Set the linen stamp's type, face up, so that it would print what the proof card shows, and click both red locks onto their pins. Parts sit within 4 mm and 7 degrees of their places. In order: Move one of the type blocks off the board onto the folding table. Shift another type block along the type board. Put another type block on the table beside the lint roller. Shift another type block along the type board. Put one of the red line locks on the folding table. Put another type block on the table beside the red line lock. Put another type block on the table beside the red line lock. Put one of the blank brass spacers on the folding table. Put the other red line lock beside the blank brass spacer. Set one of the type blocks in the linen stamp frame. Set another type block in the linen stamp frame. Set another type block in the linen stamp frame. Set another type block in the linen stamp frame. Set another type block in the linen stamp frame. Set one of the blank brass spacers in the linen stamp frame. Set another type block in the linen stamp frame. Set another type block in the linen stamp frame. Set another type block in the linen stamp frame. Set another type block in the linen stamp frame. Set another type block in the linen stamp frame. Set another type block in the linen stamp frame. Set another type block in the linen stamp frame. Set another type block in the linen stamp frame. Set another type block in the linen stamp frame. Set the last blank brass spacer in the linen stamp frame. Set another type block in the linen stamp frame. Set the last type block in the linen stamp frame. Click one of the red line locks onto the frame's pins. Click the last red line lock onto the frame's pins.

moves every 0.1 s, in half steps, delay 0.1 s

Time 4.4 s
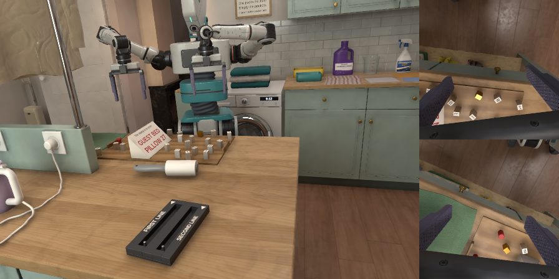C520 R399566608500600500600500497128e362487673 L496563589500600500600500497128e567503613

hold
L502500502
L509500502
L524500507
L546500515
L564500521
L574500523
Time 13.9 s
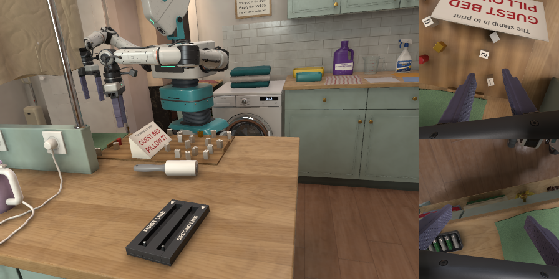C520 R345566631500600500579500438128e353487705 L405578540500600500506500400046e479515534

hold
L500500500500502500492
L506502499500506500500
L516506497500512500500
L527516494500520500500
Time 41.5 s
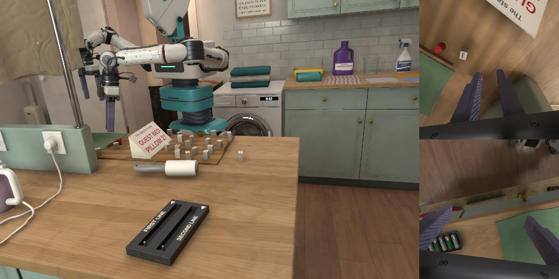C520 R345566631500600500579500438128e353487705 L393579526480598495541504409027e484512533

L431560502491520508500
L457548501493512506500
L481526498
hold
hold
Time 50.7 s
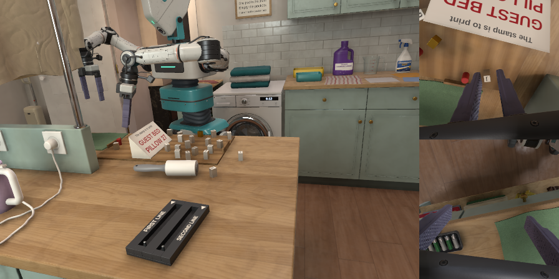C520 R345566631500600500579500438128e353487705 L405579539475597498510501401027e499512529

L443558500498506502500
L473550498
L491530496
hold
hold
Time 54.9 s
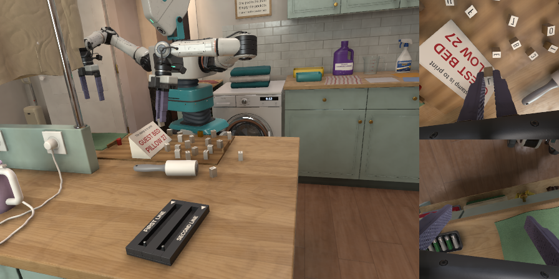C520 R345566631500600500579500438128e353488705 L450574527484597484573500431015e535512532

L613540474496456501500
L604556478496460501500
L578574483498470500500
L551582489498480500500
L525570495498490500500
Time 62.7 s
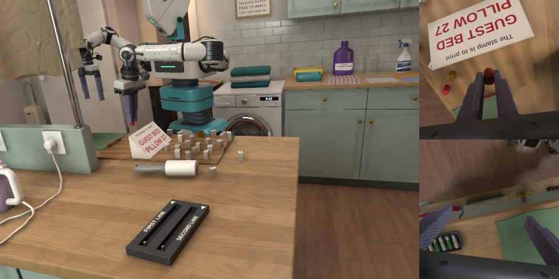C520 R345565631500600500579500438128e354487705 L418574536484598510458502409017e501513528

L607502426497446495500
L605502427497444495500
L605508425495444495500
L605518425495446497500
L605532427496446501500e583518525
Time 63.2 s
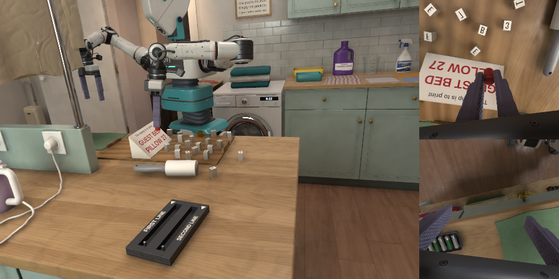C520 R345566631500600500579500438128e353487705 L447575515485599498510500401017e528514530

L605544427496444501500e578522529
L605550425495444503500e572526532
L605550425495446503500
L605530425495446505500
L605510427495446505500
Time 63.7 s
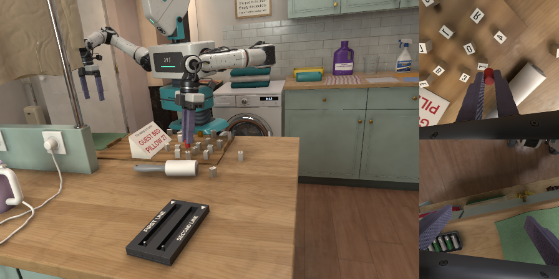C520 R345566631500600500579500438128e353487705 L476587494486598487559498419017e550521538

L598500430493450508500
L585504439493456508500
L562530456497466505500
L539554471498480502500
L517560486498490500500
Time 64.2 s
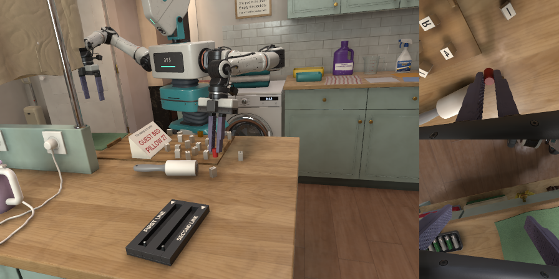C520 R345566631500600500579500438128e353487705 L499592478487597479586500449017e561525546

L505550497
L500530500
L498514500
L498506500
hold
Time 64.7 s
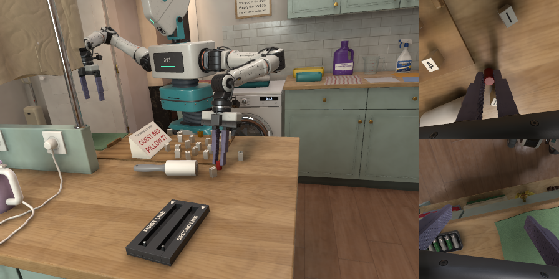C520 R345566631500600500579500438128e353487705 L500602477488597477587500451017e561527546

L500500500
hold
L500500500500500500510
hold
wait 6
L500478500
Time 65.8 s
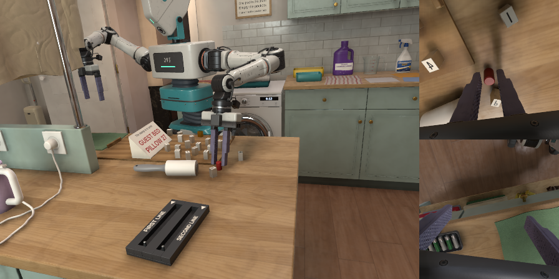C520 R345566631500600500579500438128e353487705 L500602477488597477587500451027e561527546

L498458502500502500500
L494452509500506498500
L486458519501514496500
L466474544500530492500
L447492570499548488500
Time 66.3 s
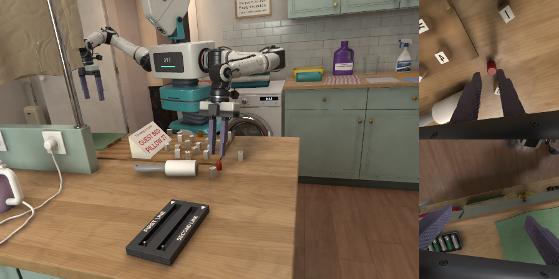C520 R345566631500600500579500438128e353487705 L499592479488597478585499447027e561526546

Re500500502 L433500590499562484500e487490488
L425500600500570482500e477488480
L422500604500574482500e464486473
L420498607503576483500
L420476607503576485500
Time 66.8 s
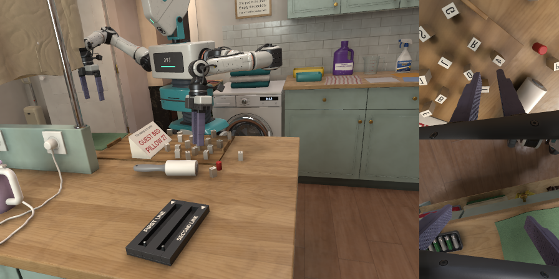C520 R345566631500600500579500438128e354487705 L480591504491598483540488409027e556523542

L420456607505574487500
L420448605505574487500e420462462
L420452607506574489500e411456466
L420464607504574491500e400464470
L420478607506576491500e395468475
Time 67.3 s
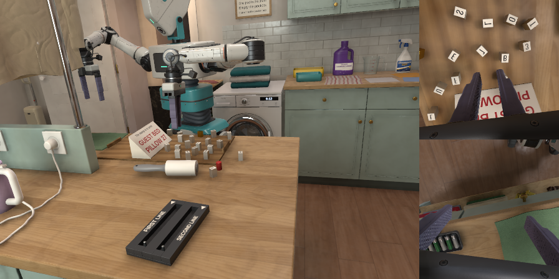C520 R345566631500600500579500438128e354487705 L459581533495599490469489406027e537515532

L422492604506576491500e384472484
L422498602507574494500
L426500595507568496500
L437500581507558496500
L457500556506538499500
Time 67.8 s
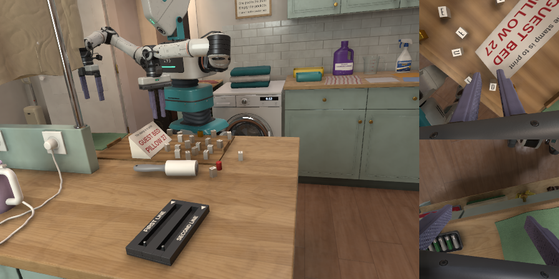C520 R345566631500600500579500438128e354487705 L438578562499600497414498449027e505509529

L476506532504522499500
L490530512
L497556503e495522495
L500562500
L500552498500500502500
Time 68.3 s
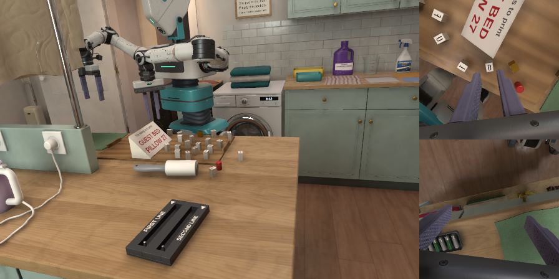C520 R345566631500600500579500438128e354487705 L431584570501600500406501467027e494511530

L500530500
L502508500
hold
hold
L500514498
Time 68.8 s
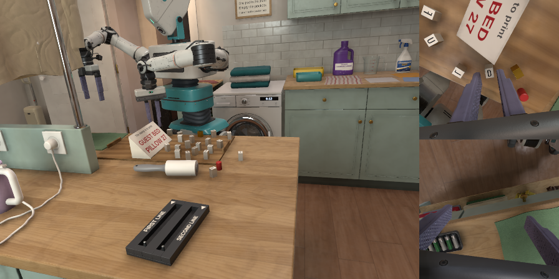C520 R345566631500600500579500438128e353487705 L432591570500600500405500467027e494515529

L500528498500502500500
L500534500
L500534500
L500524500
L500512500
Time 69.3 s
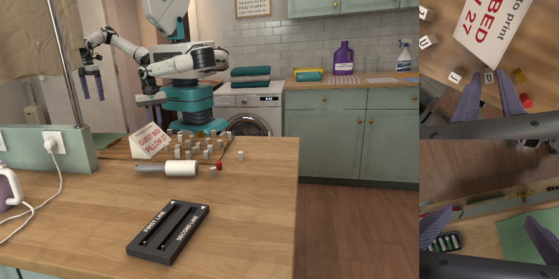C520 R345566631500600500579500438128e353487705 L431598570500600500405500468027e493519529

L500504500
hold
L500500500500500500473
hold
hold
hold
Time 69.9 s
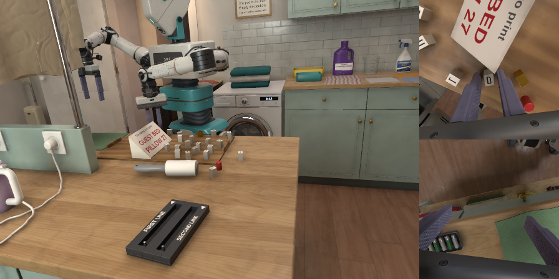C520 R345566631500600500579500438128e353487705 L431600570500600500405500468027e493520529

hold
hold
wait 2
L500480500
L500456500
L500428500e507458505
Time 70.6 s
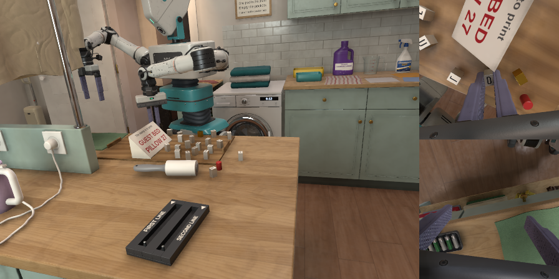C520 R345566631500600500579500438128e353487705 L431597570500600500405500468015e493519529

L500412500e508450507
L500410502e506452509
L502420500
L505452493500498500500
L513486483500496500500
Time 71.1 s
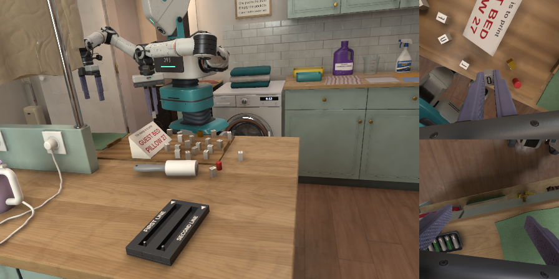C520 R345566631500600500579500438128e353487705 L432575570500600500405500468015e496508530

L528500459500490500500
L546502437500484500500
L564500417500480498500
L573500403500478498500e606516500
L576504398500476500500e606514510
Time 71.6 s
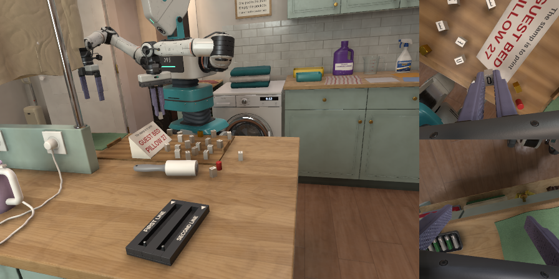C520 R345566631500600500579500438128e353487705 L446575551500600500411500454015e517511529

L576510398500476500500
L576522396498476498500
L578534396498476498500
L578546396498476498500
L576552396498476498500
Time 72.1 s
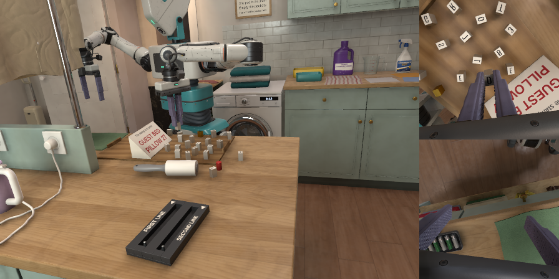C520 R345566631500600500579500438128e354487705 L465580525499600500423500436015e538517532

L576540396500476498500e543516520
L576522396498474500500e530504516
L576504396498474500500
L576494396498476498500
L576490396498476498500
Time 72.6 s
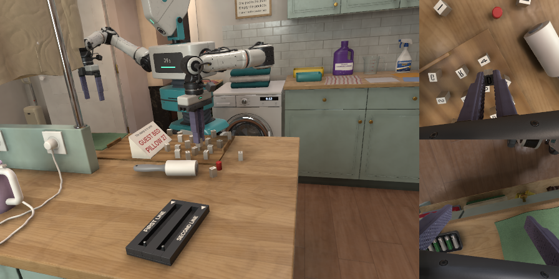C520 R345566631500600500579500438128e354488705 L486588497500600501440501420015e549521537

L574494396498476498500
L567502402498478498500
L559512412498480498500
L544534436498486500500
L526554458498492500500e479508490
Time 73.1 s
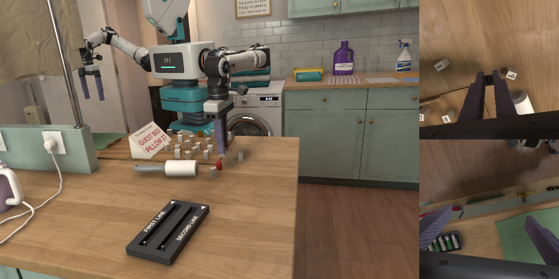C520 R345566631500600500579500438128e354488705 L505589471500600501458501409015e545522535

L510558479498496498500
L499548494
L496532501
L498516500
hold
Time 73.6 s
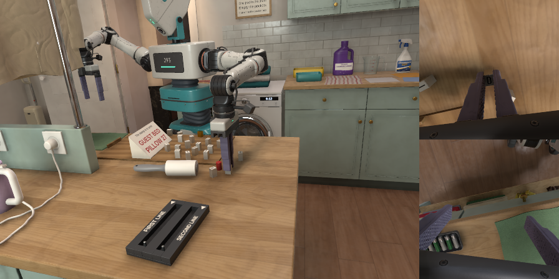C520 R345566631500600500579500438128e354487705 L508602467501600500461500408015e542525533

hold
L500500500500500500515
hold
hold
hold
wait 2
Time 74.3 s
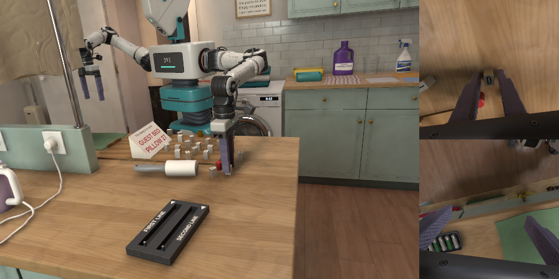C520 R345566631500600500579500438128e354487705 L508602467500600500461500408030e542526533

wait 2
L500482500
L498462500
L496454509500496500500
L492458522500490500500
L483476546500482500500
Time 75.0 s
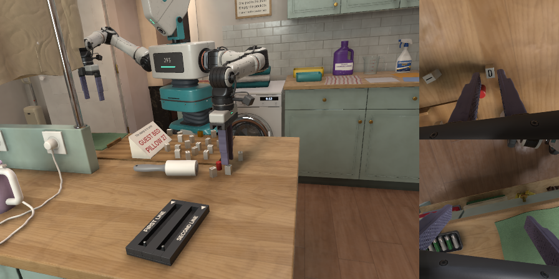C520 R345566631500600500579500438128e354487705 L507594469500600500463500407030e543524534

L473492573500472500500
L463498598500462500500
L458500611500456502500
L454500618502454502500
L452502619502454500500
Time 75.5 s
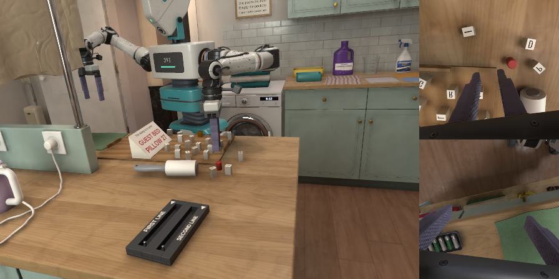C520 R345566631500600500579500438128e354487705 L498592492500600499494499400030e554524541

L449502615502454500500e510494510
L444500612502454502500
L440500611504452501500
L437502609504452501500
L433502608502454502500
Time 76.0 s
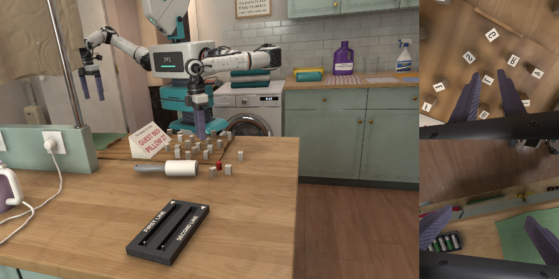C520 R345566631500600500579500438128e353487705 L483592523501600499537499407030e557524542

L431502607502454502500e442482465
L426500604502454502500e424476459
L423500600502454502500
L421502599502454502500
L418500597502454502500
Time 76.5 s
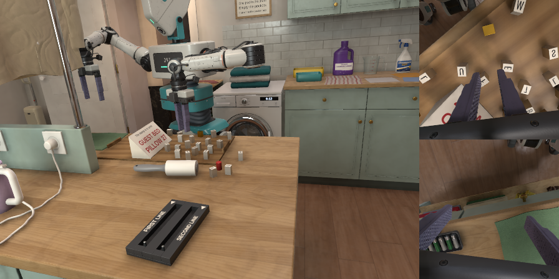C520 R345566631500600500579500438128e354487705 L464592551500600499573499432030e539520533

L423498590502458500500
L433498580502464502500
L451498557502474502500e422486496
L468498533502484502500
L485498515502492502500
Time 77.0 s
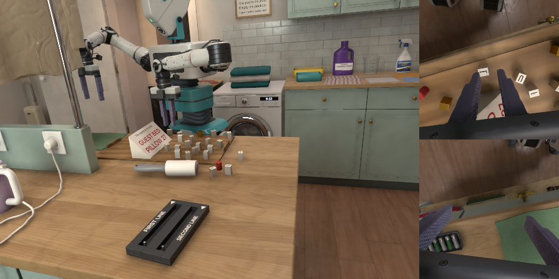C520 R345566631500600500579500438128e354487705 L447591571501600499591499458030e508516527

hold
hold
L500500500500500500500
hold
L500502500
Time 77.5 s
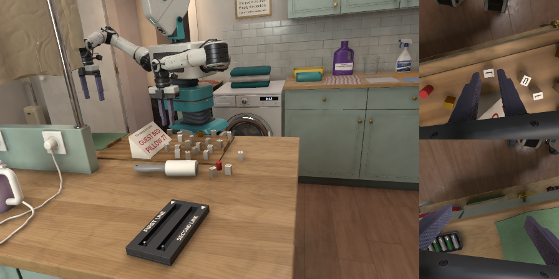C520 R345566631500600500579500438128e353487705 L446591573500600500592500461030e506515527

L500514500
L500528500
L500534500
L500532500
L500524500
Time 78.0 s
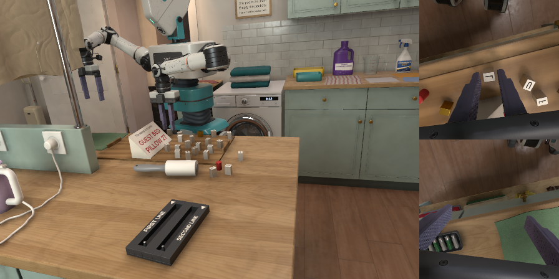C520 R345566631500600500579500438128e353487705 L446597573500600500592500461030e505518527

L498512500
L498504500
hold
hold
L502500500500500500470
hold
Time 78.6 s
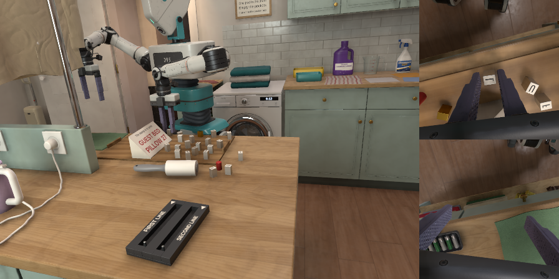C520 R345566631500600500579500438128e353487705 L446600573500600500592500461030e504520527

L500500500
hold
hold
hold
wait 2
L500480500
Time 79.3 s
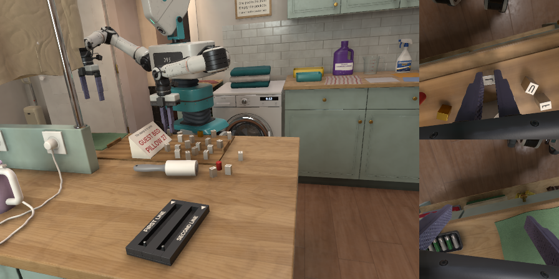C520 R345566631500600500579500438128e353487705 L446600573500600500592500461019e504520527

L502458498
L509438486
L520430467
L535454444
L549486420e596504508
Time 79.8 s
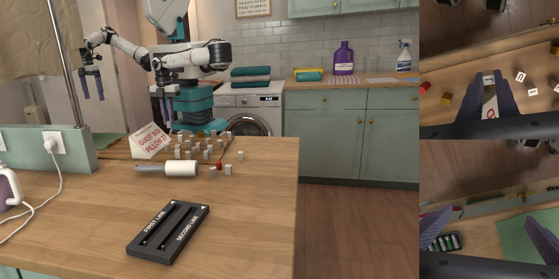C520 R345566631500600500579500438128e353487705 L448588569500600500592500461019e511514528

L559500404e608514516
L566502398e607518524
L570508395e600522530
L572514395e585522533
L574512394e577518535
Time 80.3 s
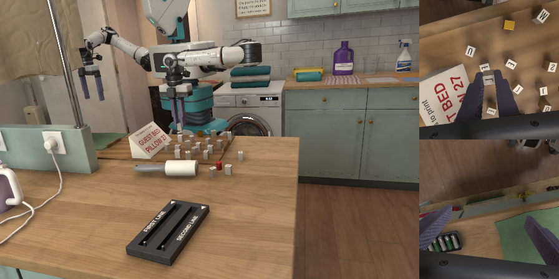C520 R345566631500600500579500438128e354487705 L464586543499600501592501461019e539518533

L576506394
L578500396
L580500397
L585500398
L585500400
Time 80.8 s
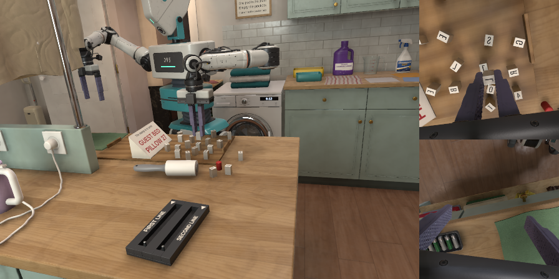C520 R345566631500600500579500438128e353487705 L485588515500600501592501461019e556523542

L581500407
L573504419
L555528439
L534554460
L516560480
